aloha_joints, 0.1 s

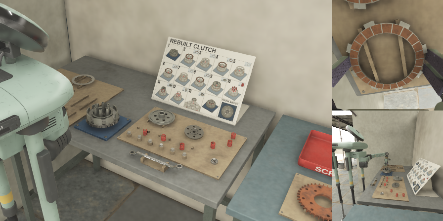R joints -110 98 84 82 83 97 33, 438 541 7, 1 1 -100, -10 -99 -1, 120. Torso joints 584. Base. Camera -301 -855 856, 68 50 -53, 61 -79 3
[-1.926, 1.718, 1.458, 1.433, 1.441, 1.693, 0.580, 1.00, 0.584, 0.000, 0.000, 0.000]

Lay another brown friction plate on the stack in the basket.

[-1.922, 1.719, 1.459, 1.428, 1.438, 1.699, 0.583, 1.00, 0.584, 0.000, 0.000, 0.000]
